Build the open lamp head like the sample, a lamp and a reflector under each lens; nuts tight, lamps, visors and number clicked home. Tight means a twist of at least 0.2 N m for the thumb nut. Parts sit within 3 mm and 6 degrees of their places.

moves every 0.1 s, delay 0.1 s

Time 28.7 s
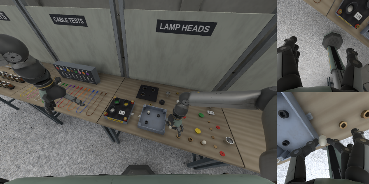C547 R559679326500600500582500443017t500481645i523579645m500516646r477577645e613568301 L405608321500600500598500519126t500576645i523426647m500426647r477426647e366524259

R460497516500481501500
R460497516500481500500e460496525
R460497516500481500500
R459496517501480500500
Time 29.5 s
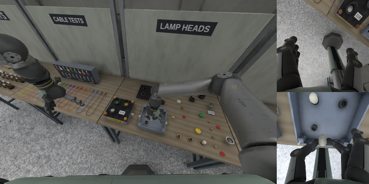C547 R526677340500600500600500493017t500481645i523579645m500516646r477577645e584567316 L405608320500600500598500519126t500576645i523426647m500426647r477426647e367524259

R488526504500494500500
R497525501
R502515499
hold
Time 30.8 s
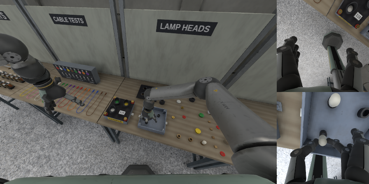C547 R519689343500600500600500505017t500481645i523579645m500516646r477577645e574574318 L405608320500600500598500519126t500576645i523426647m500426647r477426647e367524259

hold
R502501499
R502503498
R502508498
R501513499
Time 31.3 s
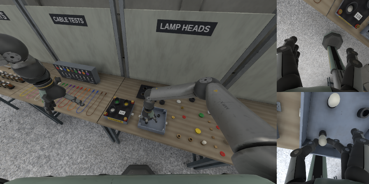C547 R519689343500600500600500505017t500481645i523579645m500516646r477577645e575574317 L405608320500600500598500519126t500576645i523426647m500426647r477426647e367524259

R501512499
R501508499
R501503499
hold
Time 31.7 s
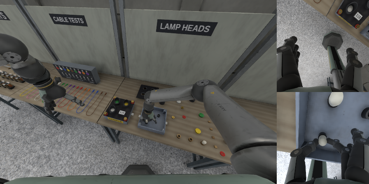C547 R520694343500600500600500505017t500481644i523579645m500516646r477577645e573578317 L405608320500600500598500519126t500576645i523426647m500426647r477426647e367524259

hold
hold
Rt500505498i500499500m500492497
R501499499t500500501i500499500m500499500
Rt500499500i500501500m500501500
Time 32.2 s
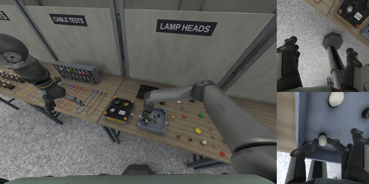C547 R519694343500600500600500505019t500481645i523578645m500517647r477577645e573577317 L405608320500600500598500519126t500576645i523426647m500426647r477426647e367524259

Ri500501500
Rt500499500m500501500
Rt500499500
Rt500495500i500501499m500505500r500502499
R501498499t500490500i500512493m500509500r500512494
R501490499t500488500i500517490m500511500r500517491
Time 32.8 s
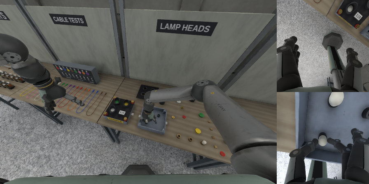C547 R520694343500600500600500505025t500477645i523580644m500520647r477578645e573577317 L405608320500600500598500519126t500576645i523426647m500426647r477426647e367524259

R503481498t500492500i500516490r500514492
R510473495500504500500i500512491r500513491
R519471491500508500500i500508493r500510492
R529480488500513500500
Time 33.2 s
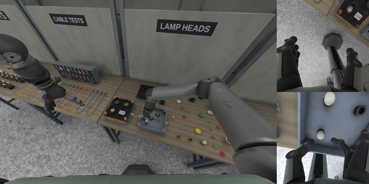C547 R524684341500600501600500499044t500468645i523599632m500530647r477598633e581571317 L405608320500600500598500519126t500576645i523426647m500426647r477426647e367524259

R537493485499517500500
R541500484499519500500i500502499r500502498
R540501483500518500500
R539501483500518500500
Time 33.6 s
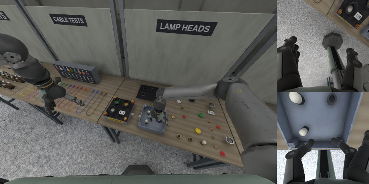C547 R540683335500600500596500473044t500468645i523603629m500530647r477602630e597571311 L405608320500600500598500519126t500576645i523426647m500426647r477426647e367524259

R539500484500518500500e534498482
R539500484500518500500e532497481
R539500483500518500500
R539500484500518500500
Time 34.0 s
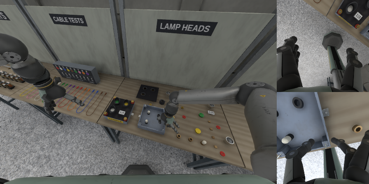C547 R555683329500600500587500450044t500468645i523602629m500530647r477602629e609570304 L405607320500600500598500519126t500576645i523426647m500426647r477426647e367524259

R540500484500518500500
R539500484500518500500
R538501484500518500500
R538501484500518500500
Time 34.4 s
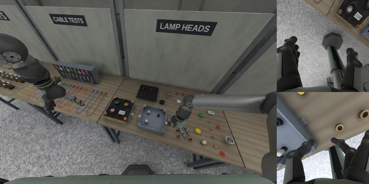C547 R574683321500600500567500426044t500468645i523602629m500530647r477602629e626569289 L405607321500600500598500519126t500576645i523426647m500426647r477426647e366524259

R538500484500518500500
R539500484500518500500
R538500484500517500500e518495471
R539500484500518500500e516494471
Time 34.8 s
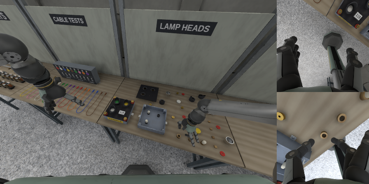C547 R588684316500600500548500412044t500468645i523602629m500530647r477602629e634568278 L405607321500600500598500519126t500576645i523426647m500426647r477426647e366524259

R539500484500518500500
R538501483500518500500
R539500484500519499500
R539500484500518499500
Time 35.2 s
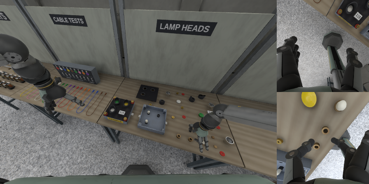C547 R605684309500600500522500402044t500468645i523602629m500530647r477602629e641567264 L405608321500600500598500519126t500576645i523426647m500426647r477426647e366524260

R538500484500517500500
R537500484500518500500
R533501486500516500500
R523507490500511500500
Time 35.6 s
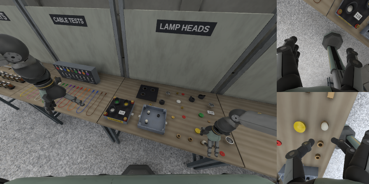C547 R624685302500600500493500400044t500468645i523602629m500530647r477602629e645565249 L405608321500600500598500519126t500576645i523426647m500426647r477426647e366524260

R511511495500505500500
R503507499
hold
R499499499
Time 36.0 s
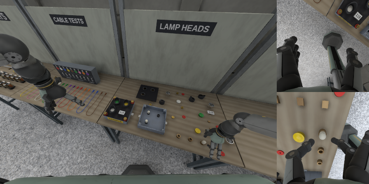C547 R627688301500600500488500401044t500468645i523602629m500530647r477602629e645565248 L405608321500600500598500519126t500576645i523426647m500426647r477426647e366524260

hold
hold
hold
R499500499
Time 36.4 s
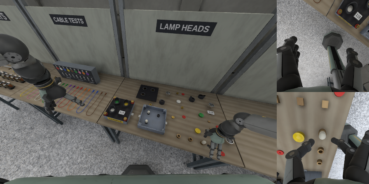C547 R627688301500600500488500401044t500468645i523602629m500530647r477602629e645565248 L405608321500600500598500519126t500576645i523426647m500426647r477426647e366524260

R498500500
R498499499
hold
hold
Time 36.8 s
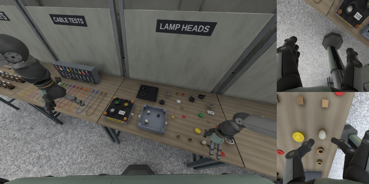C547 R626688300500600500488500401044t500468645i523602629m500530647r477602629e645565249 L405608321500600500598500519126t500576645i523426647m500426647r477426647e366524260

hold
R500503500t500504500m500496500
R501508501t500505500m500495500
R501514501t500505500m500495500
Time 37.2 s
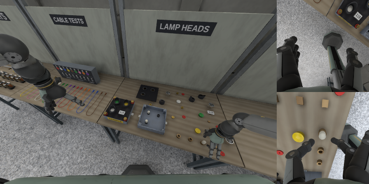C547 R626689301500600500488500401042t500469645i523602629m500529647r477602629e645566249 L405608321500600500598500519126t500576645i523426647m500426647r477426647e366524260

R500517500t500505500m500495500
R499514499t500505500m500495500
R499509499t500505500m500495500
Rt500505500m500495500
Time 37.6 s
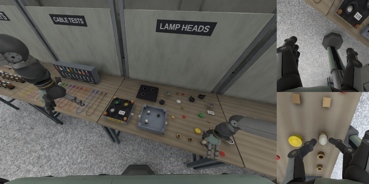C547 R626696301500600500488500401030t500475645i523602629m500523647r477602629e644568253 L405608321500600500598500519126t500576645i523426647m500426647r477426647e366524260

R500500499t500505500m500495500
Rt500505500m500495500
Rt500505500m500494500
Rt500503500m500499500
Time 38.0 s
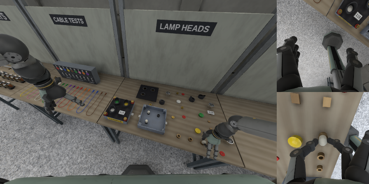C547 R627696301500600500488500401020t500480645i523602629m500517647r477602629e644568254 L405608321500600500598500519126t500576645i523426647m500426647r477426647e366524260

Rt500504498i500499501m500493497r500499501
Rt500507497i500496503m500487495r500495505
R500495499t500510496i500494505m500482493r500494505
R499491499t500510496i500494505m500483493r500494505
R499490499t500511496i500494505r500494505
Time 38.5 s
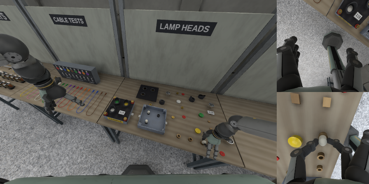C547 R627695301500600500488500401017t500481645i523598633m500516647r477598633e644568252 L405608321500600500598500519126t500576645i523426647m500426647r477426647e366524260

R499489499i500494505r500494505
R499483500500501500500i500493505r500493505
R495479503
R481484513500503500500
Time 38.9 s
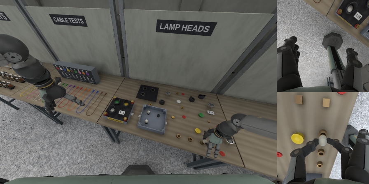C547 R626690301500600500488500401017t500481645i523592638m500516647r477592638e645566250 L405608321500600500598500519126t500576645i523426647m500426647r477426647e366524260

R467490523500506499500i500496502r500497502e493499531
R459493530500508499500i500496502r500496502e488502542
R459493532500508500500i500496502
R458495529499508500500i500495503
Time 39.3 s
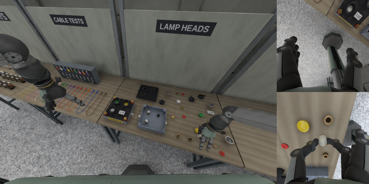C547 R614685311500600501480501402017t500481645i523586641m500516646r477587641e642566260 L405608321500600500598500519126t500576645i523426647m500426647r477426647e366524260

R458495529500508500500i500495502r500496502
R458495529500508500500
R459495529500508500500i500497501r500496502
R458495530500508500500i500497501r500497501e472504540
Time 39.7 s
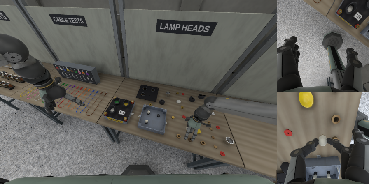C547 R596683324500600500468500405017t500481645i523581644m500516646r477583643e634569277 L405608321500600500598500519126t500576645i523426647m500426647r477426647e366524259

R458494530500508500500e469501540
R459494530501508500500r500497501
R458494530501508500500
R459495530500508500500
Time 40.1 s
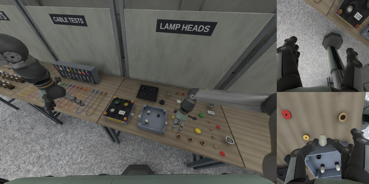C547 R576681339500600500455500411017t500481645i523578645m500516646r477579644e619570296 L405607321500600500598500519126t500576645i523426647m500426647r477426647e367524259

R459495530500508500500
R458495530501508500500
R460497529501507500500
R468506523500506500500
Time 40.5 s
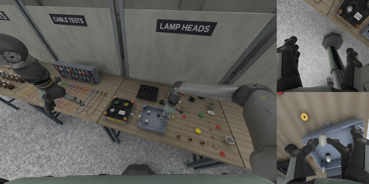C547 R559679351500600500446500416017t500481645i523578645m500516646r477578645e606572306 L405607320500600500598500519126t500576645i523426647m500426647r477426647e367524259

R476516517500505500500
R487522509
R497522502
R502514498501500500500
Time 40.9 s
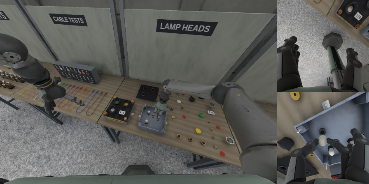C547 R549685359500600499440499420017t500481645i523578645m500516646r477578645e593577311 L405608320500600500598500519126t500576645i523426647m500426647r477426647e367524259

hold
hold
R501499499
hold
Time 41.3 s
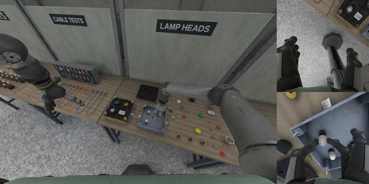C547 R548689359500600500440500420017t500481645i523578645m500516646r477578645e591579311 L405607320500600500598500519126t500576645i523426647m500426647r477426647e366524259

R502501499
R502503499
R502508499
R501512498
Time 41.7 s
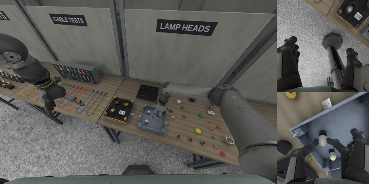C547 R549690359500600500440500420017t500481645i523578645m500516646r477578645e592580311 L405608320500600500598500519126t500576645i523426647m500426647r477426647e367524259

R501511498
R501507499
hold
R501500499
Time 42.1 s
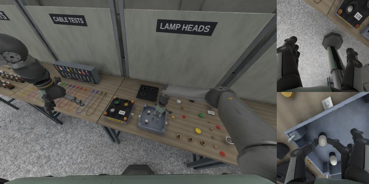C547 R549694359500600500440500420017t500481645i523578645m500516646r477578645e590582311 L405607320500600500598500519126t500576645i523426647m500426647r477426647e367524259

hold
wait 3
R501500499
R502500499
hold
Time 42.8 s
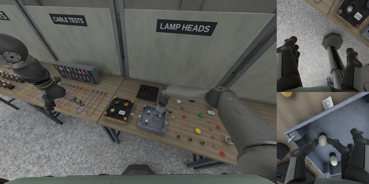C547 R549694359500600500440500420017t500481645i523578645m500516646r477578645e590582311 L405607320500600500598500519126t500576645i523426647m500426647r477426647e367524259

hold
Rt500508497m500488495
R501499499t500503499m500496499
Rt500499500m500500501
Rm500501500
Rt500499500
Rt500499500m500500499
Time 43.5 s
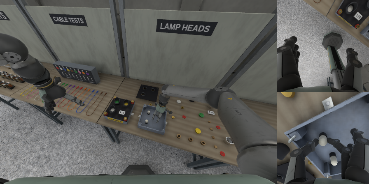C547 R549694359500600500440500420021t500480645i523578645m500518647r477578645e590582311 L405607320500600500598500519126t500576645i523426647m500426647r477426647e367524259

Rt500497500m500502500
R501498499t500492500i500508496m500507500r500508496
R501491499t500493500i500514493m500508500r500516491
R501484499t500495500i500514492m500505500r500517490
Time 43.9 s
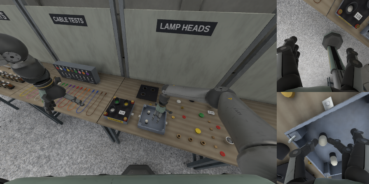C547 R549694359500600500440500420026t500477645i523579644m500521647r477579644e590582311 L405607320500600500598500519126t500576645i523426647m500426647r477426647e367524259

R501478499t500498500i500515490r500515490e504485502
R501475498i500512491r500510492
R501483498i500509493r500507494
Ri500505496
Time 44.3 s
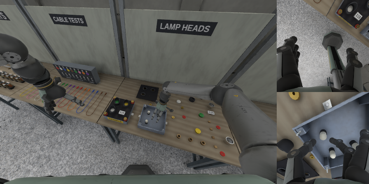C547 R549686359500600500440500420035t500473645i523597634m500525647r477598633e593577311 L405608320500600500598500519126t500576645i523426647m500426647r477426647e367524259

hold
hold
Rt500518500i500489509m500486500r500489508
Ri500481513r500478514
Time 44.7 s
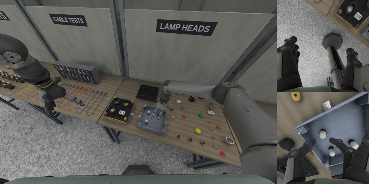C547 R549684359500600500440500420035t500473645i523602629m500525647r477602630e593576311 L405608320500600500598500519126t500576645i523426647m500426647r477426647e367524259

Ri500485510
Ri500481511r500477512
Ri500476510r500476509
Rt500501500i500476509r500476508
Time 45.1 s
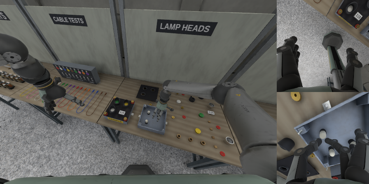C547 R549684359500600500440500420005t500490645i523581644m500512647r477576645e593576311 L405608320500600500598500519126t500576645i523426647m500426647r477426647e367524259

Ri500475507r500475506
Ri500475505r500475503
Ri500475503r500475502
Ri500475501r500475499
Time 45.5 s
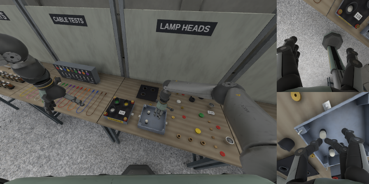C547 R549684359500600500440500420004t500490645i523550653m500512647r477546652e593576311 L405608320500600500598500519126t500576645i523426647m500426647r477426647e367524259

Ri500475499r500475497
Ri500475497r500476496
Ri500479496r500479494
Ri500485495r500484494
